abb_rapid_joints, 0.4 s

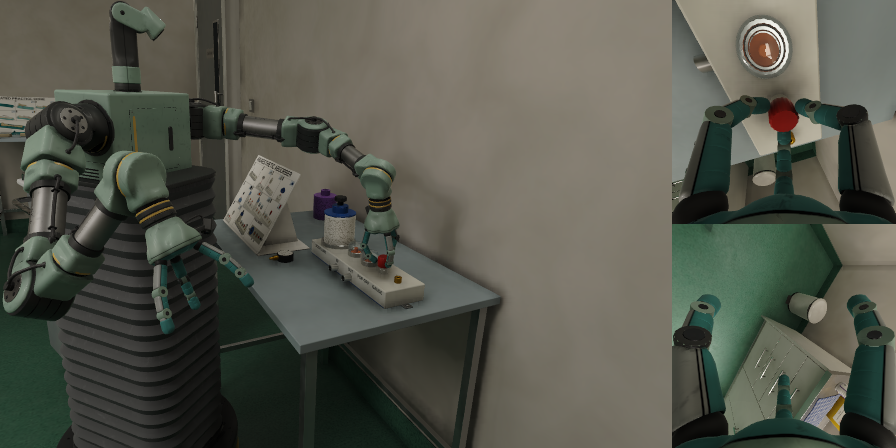R joints 28 34 0 124 102 -152 118, 504 -351 189, 53 0 -85, 70 -56 44, 142, tips 0 -82 147, 71 41 147, -71 41 147. L joints 88 22 -109 55 -115 85 79, 661 238 93, 10 14 -98, 37 91 17, 35, tips 0 23 144, 22 -14 146, -24 -14 147. Torso joints 404. Base. Camera 951 -920 547, -34 89 -29, 93 37 5
T_ROB_R: MoveAbsJ [28.3,34.5,0.5,124.5,101.9,-152.0,118.1], vmax, fine, tool0;
T_ROB_R: g_MoveTo 142.1;
T_ROB_R: Set_thumb [0.0,-81.9,146.7];
T_ROB_R: Set_index [70.7,40.8,146.7];
T_ROB_R: Set_middle [-70.7,40.8,146.7];
T_ROB_L: MoveAbsJ [87.9,21.5,-109.0,55.2,-115.4,85.5,78.5], vmax, fine, tool0;
T_ROB_L: g_MoveTo 35.3;
T_ROB_L: Set_thumb [0.0,23.1,144.1];
T_ROB_L: Set_index [21.8,-14.1,146.0];
T_ROB_L: Set_middle [-24.1,-13.8,147.5];
Set_torso [404.3];
Set_base [0.0,0.0,0.0];

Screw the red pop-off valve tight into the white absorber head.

T_ROB_R: Set_thumb [0.0,-81.8,146.7];
T_ROB_R: Set_index [70.7,40.8,146.8];
T_ROB_R: Set_middle [-70.7,40.8,146.8];
T_ROB_L: MoveAbsJ [86.9,21.9,-106.2,55.6,-118.6,87.2,109.2], vmax, fine, tool0;
T_ROB_L: g_MoveTo 30.2;
T_ROB_L: Set_thumb [0.0,26.5,145.9];
T_ROB_L: Set_index [18.0,-10.5,145.5];
T_ROB_L: Set_middle [-16.9,-10.3,145.9];
